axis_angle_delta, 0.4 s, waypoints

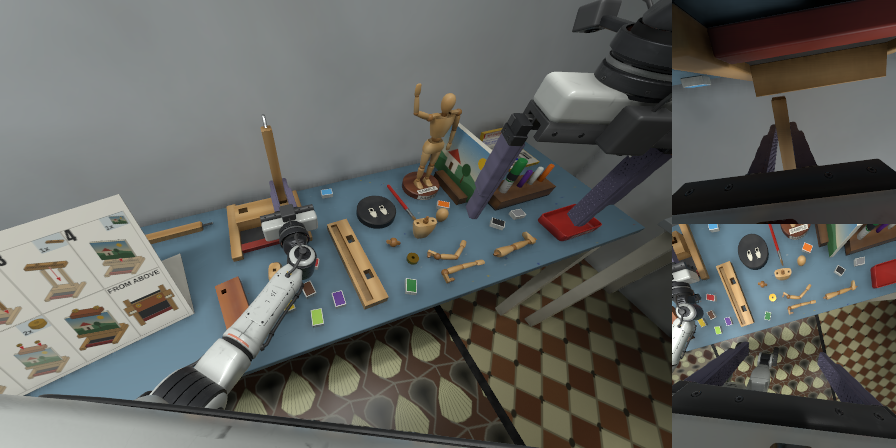R 407 -230 343, 0 0 -100, 0 -100 0, 128. L 664 215 118, 91 41 0, -41 91 1, 23. Base. Camera 146 7 607, 63 6 -78, 9 -100 0

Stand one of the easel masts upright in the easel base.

right position: 0.0 0.0 0.0
left position: -0.1 -0.1 -1.3; rotation: -0.98 -0.22 -0.04 0.5; gripper: 0.0
base: 0.0 0.0 0.0
